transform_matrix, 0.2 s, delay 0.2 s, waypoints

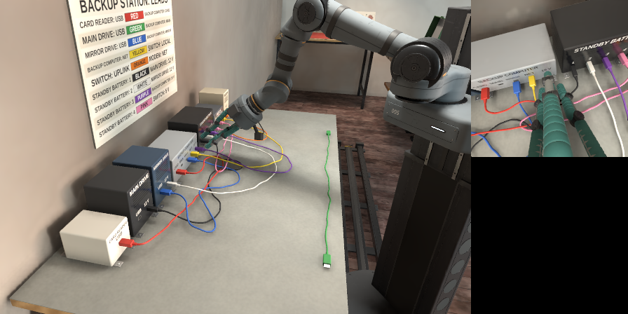R 558 -405 73, 59 -45 -67, -26 -89 37, 30. Base. Camera 900 618 552, -35 -82 -45, -92 39 1
matrix: 0.762 -0.262 0.592 0.558 0.046 -0.890 -0.453 -0.405 0.646 0.372 -0.666 0.073; gripper: 0.030
base: 0.000 0.000 0.000

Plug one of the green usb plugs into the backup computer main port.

matrix: 0.759 -0.418 0.499 0.484 -0.093 -0.829 -0.552 -0.400 0.644 0.373 -0.668 0.095; gripper: 0.029
